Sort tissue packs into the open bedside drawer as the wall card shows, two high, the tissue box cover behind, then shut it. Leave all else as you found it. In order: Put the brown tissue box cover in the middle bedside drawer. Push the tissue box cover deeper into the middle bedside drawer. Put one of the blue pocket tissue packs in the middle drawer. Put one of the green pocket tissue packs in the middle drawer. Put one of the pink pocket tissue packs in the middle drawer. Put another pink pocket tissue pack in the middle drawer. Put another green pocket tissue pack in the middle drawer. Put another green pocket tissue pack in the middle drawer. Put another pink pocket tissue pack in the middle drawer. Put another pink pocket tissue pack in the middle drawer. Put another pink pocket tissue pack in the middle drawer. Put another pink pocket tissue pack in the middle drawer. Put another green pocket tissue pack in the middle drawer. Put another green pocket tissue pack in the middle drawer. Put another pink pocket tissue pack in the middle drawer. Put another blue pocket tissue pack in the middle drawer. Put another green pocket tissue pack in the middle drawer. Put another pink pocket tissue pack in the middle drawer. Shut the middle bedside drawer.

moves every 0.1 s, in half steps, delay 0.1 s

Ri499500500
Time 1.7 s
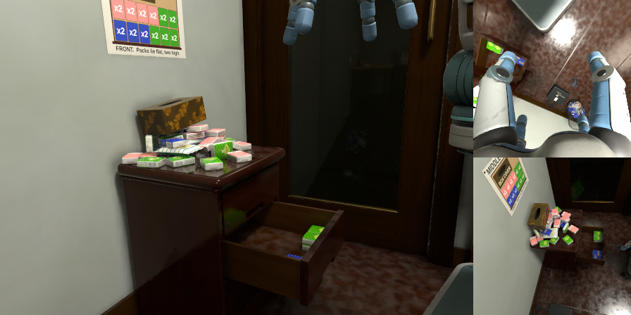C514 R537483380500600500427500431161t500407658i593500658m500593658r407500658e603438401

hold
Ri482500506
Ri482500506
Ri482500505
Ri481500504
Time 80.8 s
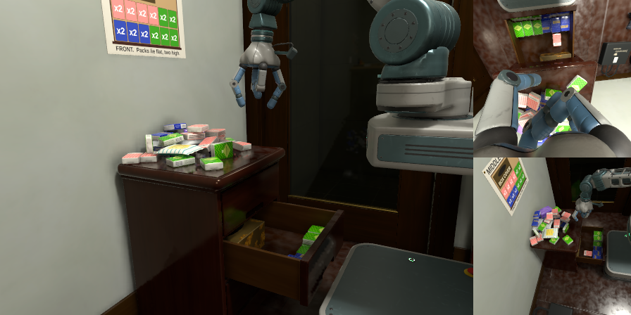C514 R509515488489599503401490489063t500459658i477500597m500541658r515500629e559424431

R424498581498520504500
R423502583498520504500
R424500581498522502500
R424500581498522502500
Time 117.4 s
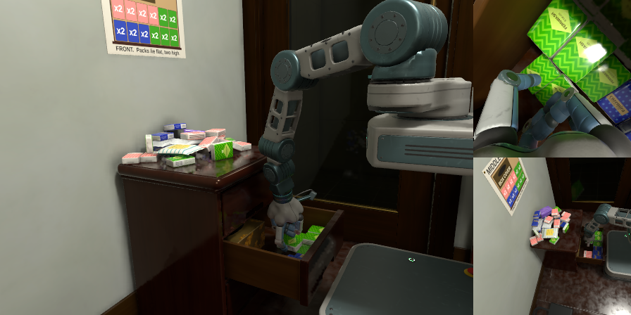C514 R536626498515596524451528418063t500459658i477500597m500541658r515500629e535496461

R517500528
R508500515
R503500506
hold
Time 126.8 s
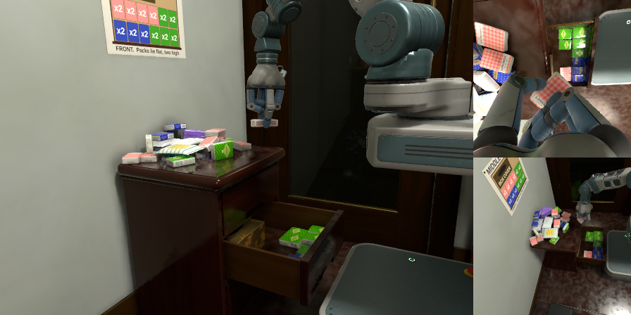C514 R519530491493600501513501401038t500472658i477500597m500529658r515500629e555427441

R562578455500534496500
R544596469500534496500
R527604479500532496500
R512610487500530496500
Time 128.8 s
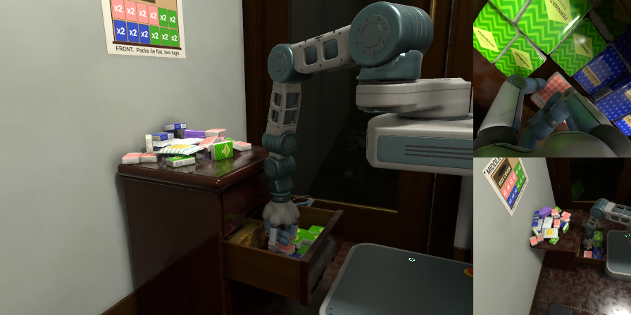C514 R528628483501600505448505414038t500472658i477500597m500529658r515500629e534491469

Re511506489
hold
Rm500496498
Rm500497499
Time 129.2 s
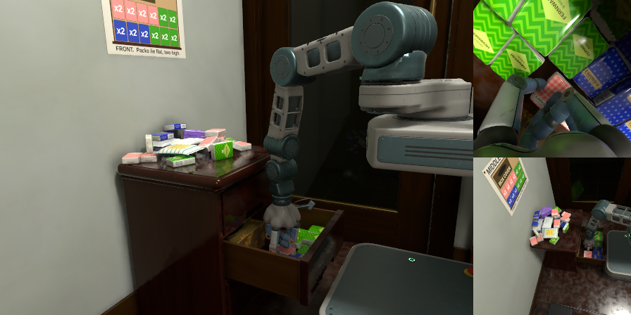C514 R528629483501600505448504414037t500472658i477500597m500528658r515500629e535493467

Rt500487500m500508499
Rt500487499
Rm500509499
Rm500508500
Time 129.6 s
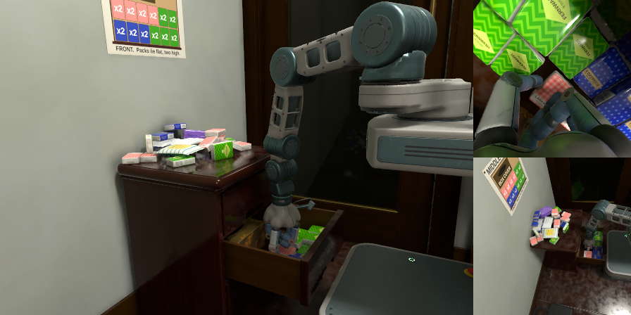C514 R528629483501600505448505414054t500461658i477500597m500534657r515500629e535493467

hold
hold
hold
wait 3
R502498500494500503500
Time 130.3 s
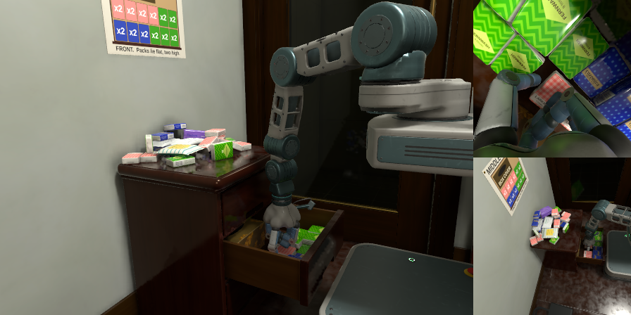C514 R528629483501600505448505414062t500459657i477500597m500540657r515500629e535493467

R502496502487500507500
R502494504478500512500
R502492502474500515500
R502492504472500515500
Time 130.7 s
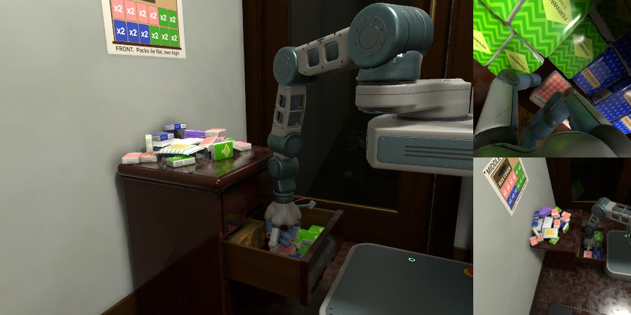C514 R528628483497600496449495414062t500459657i477500597m500540657r515500629e538493473

R500492502472498515500
R498494496478500512500
R493496487487500508500
R485498474494500503500e495504491
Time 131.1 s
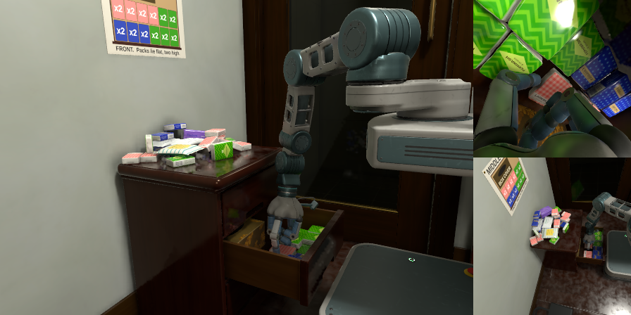C514 R528627482487597478450475417062t500459657i477500597m500540657r515500629e545494482

R480500465e487502476
R480500467
R485500476
hold
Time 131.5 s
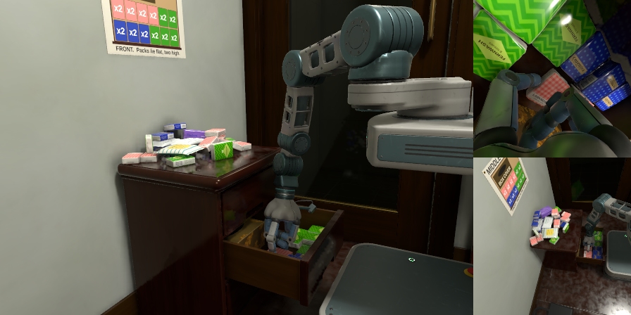C514 R524627476486596476451472418062t500459657i477500597m500540657r515500629e543494479

hold
R500500500
hold
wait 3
R500486500504500498500
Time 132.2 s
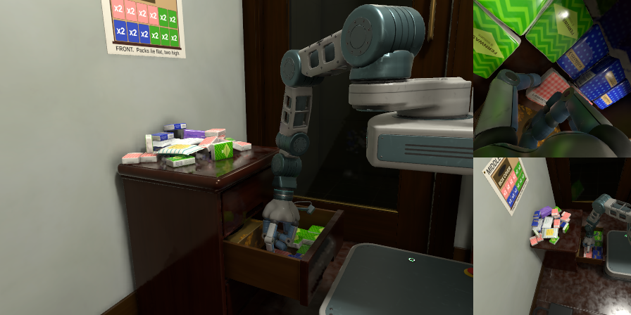C514 R523626475485596476451472418063t500459657i477500597m500540657r515500629e543494479

R502468502509500495500
R506442501509506493500
R510422499507512493500
R515404494505518495500
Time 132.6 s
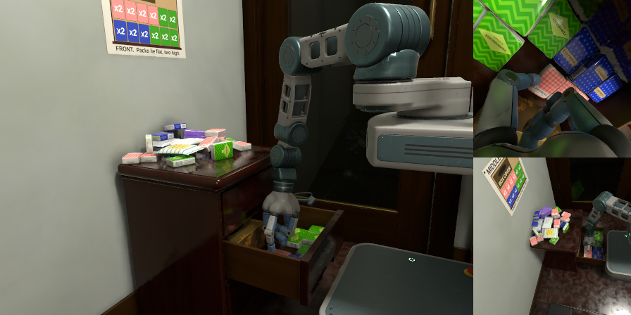C514 R524618475488597481447478418063t500459657i477500597m500540657r515500629e542486476

R517394492503522494500
R517388492500524496500e525394461
R515388496498524496500e530398455
R512388501498524496500
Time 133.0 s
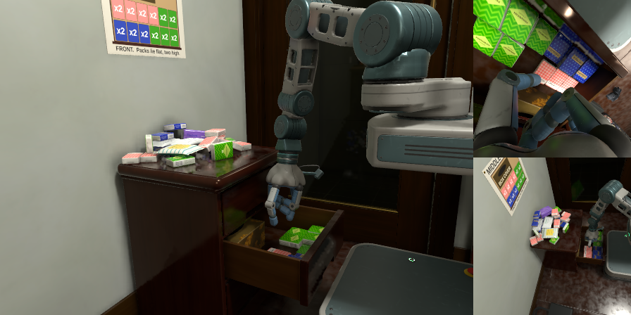C514 R527595474488598486434482427063t500459657i477500597m500540657r515500629e545464469

R509388507498524496500
R509388509498524496500
R509388511498524496500
R509388511498524496500
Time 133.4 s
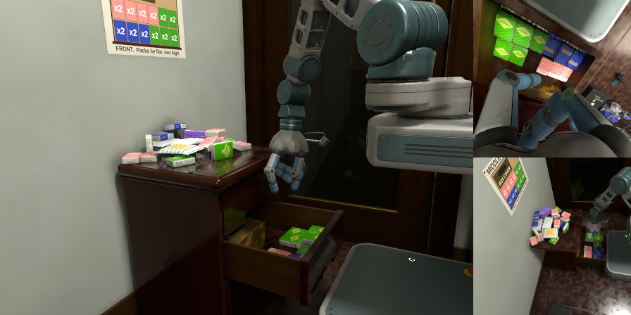C514 R530572475488599488422484440063t500459657i477500597m500540657r515500629e551444459

R509388511498524496500e534432436
R507388513498526496500e534444434
R504388517498526496500e532452435
R497390526498528496500
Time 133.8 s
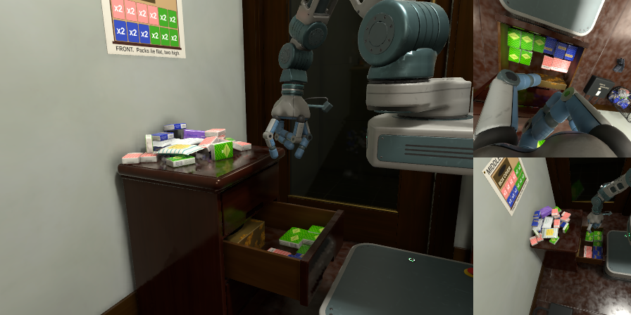C514 R531548477489599491412486455063t500459657i477500597m500540657r515500629e558429445

R486396537499530494500
R469408553499532494500
R456422565499532494500
R444442578498532496500
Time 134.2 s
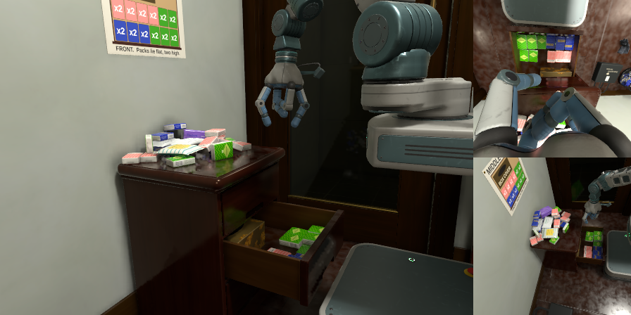C514 R527527486491599493404489475063t500459657i477500597m500540657r515500629e561423437

R434462583500530496500
R427480588500528496500
R425492588500526496500
R427498588500524498500
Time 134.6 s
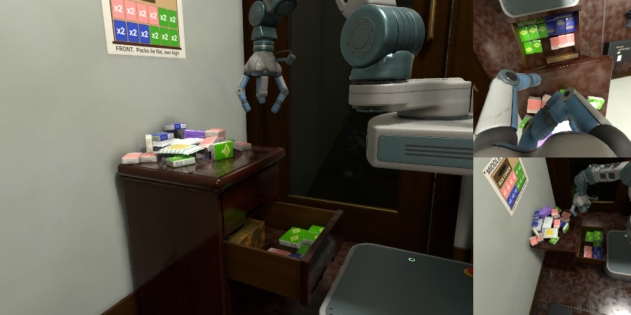C514 R513520503494600495400493496063t500459657i477500597m500540657r515500629e553426448

R425500588500524498500
R425500588502524498500e448550578
R425502588502526498500
R425500586502526498500
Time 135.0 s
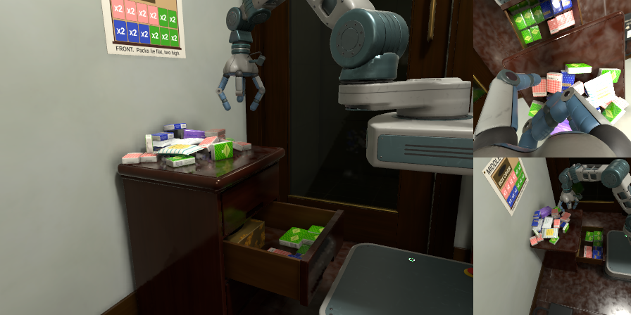C514 R498520521496600496401496514063t500459657i477500597m500540657r515500629e542434465

R425502588502524498500
R427502584502522498500
R432502578502522498500
R450502561502516500500
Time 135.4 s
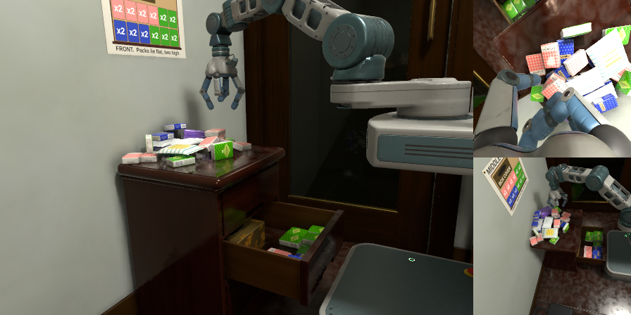C514 R483520539498600497405499531063t500459657i477500597m500540657r515500629e531447483

R467500540502510502500
R483498520502506502500
hold
hold
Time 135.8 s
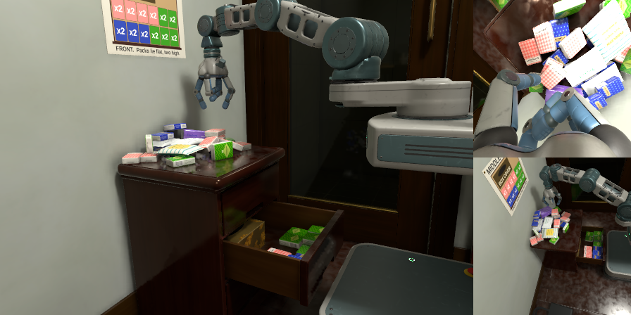C514 R477520546499600498408499538063t500459657i477500597m500540657r515500629e527456495

hold
hold
R500516500
R498534498502500500500
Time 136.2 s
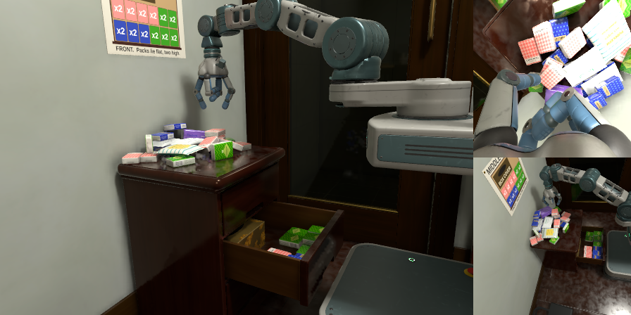C514 R477520546498600498407499538063t500459657i477500597m500540657r515500629e528455495

R498560496504498498500e479534473
R498576496e481536478
R498578498504500498500e486530484
R500568500
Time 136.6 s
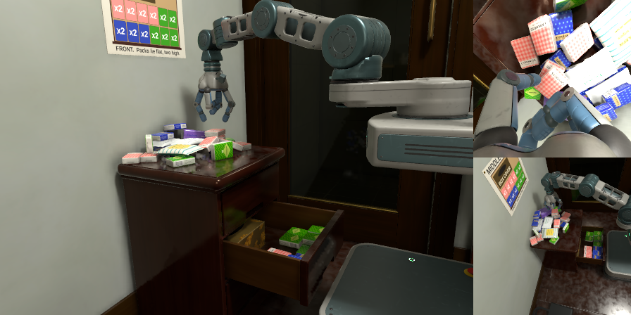C514 R476533546499600500407499537063t500459657i477500597m500540657r515500629e525461492

R500552500
R500534500
R500518500
hold
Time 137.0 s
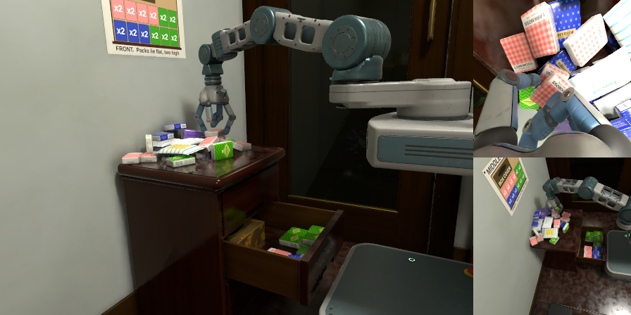C514 R476543546499600501407499537063t500459657i477500597m500540657r515500629e524465491

hold
hold
Rt500515500m500492501
hold
Rm500491500
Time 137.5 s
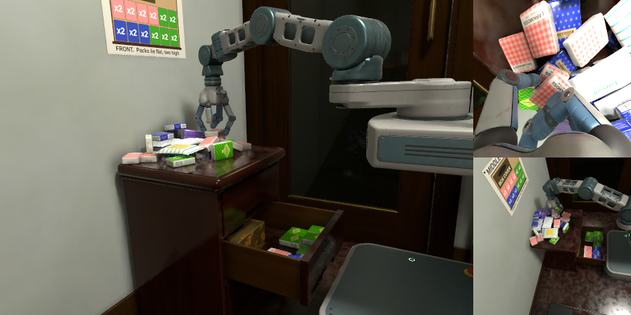C514 R476543546499600501407498537059t500461657i477500597m500540658r515500629e524465491

Rm500490500
Rm500492499
Rt500501500
hold
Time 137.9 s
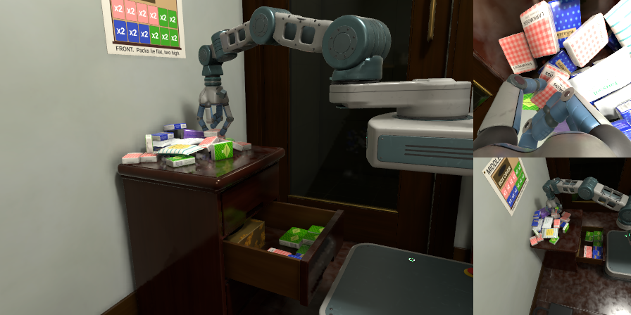C514 R476543546499600501407498537039t500473658i477500597m500531659r515500629e524465491

hold
hold
R500486500
R502470498
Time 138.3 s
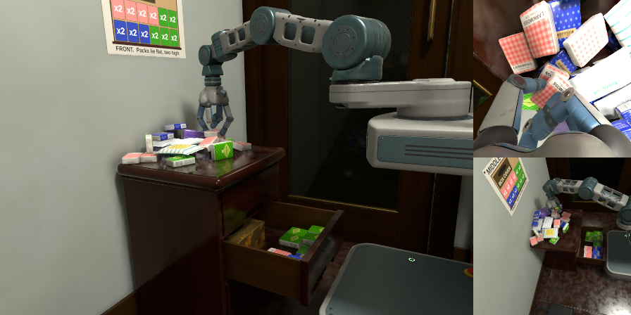C514 R476543546499600501407499537038t500472658i477500597m500529658r515500629e524465491

R509450495
R515442490
R518448488
R517466490500500498500
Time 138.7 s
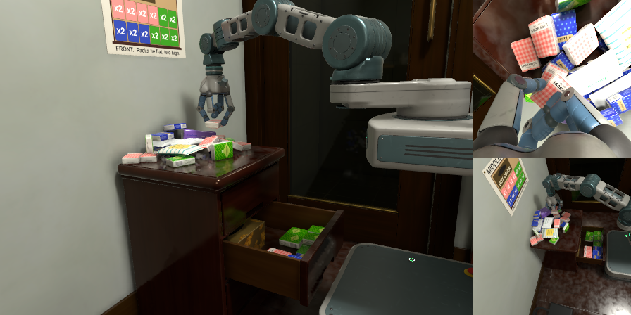C514 R478533544499600501407498537038t500472658i477500597m500529658r515500629e525459489

R511484495
hold
hold
hold
hold
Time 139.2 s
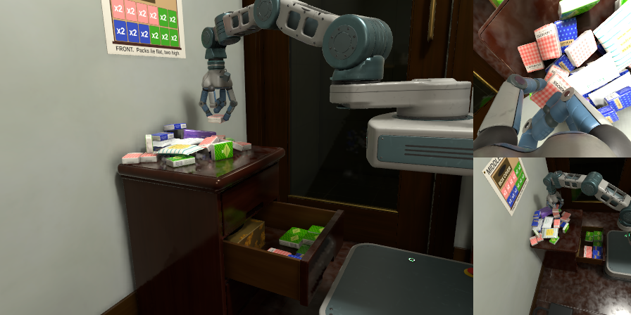C514 R480530543499600502407499537038t500472658i477500597m500529658r515500629e526456487

R511500491500496500500
R525498477500490500500
R545498457500482500500e524464451
R564500439500476500500e536454432
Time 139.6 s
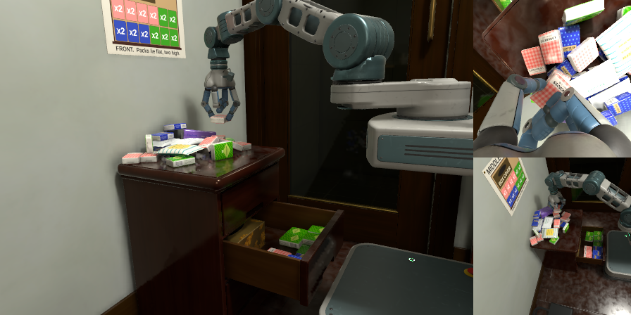C514 R484530540499600502406499533038t500472658i477500597m500529658r515500629e528453485

R577498429500472500500e548446421
R582498425500472498500
R584498425500470498500
R584500423498470498500
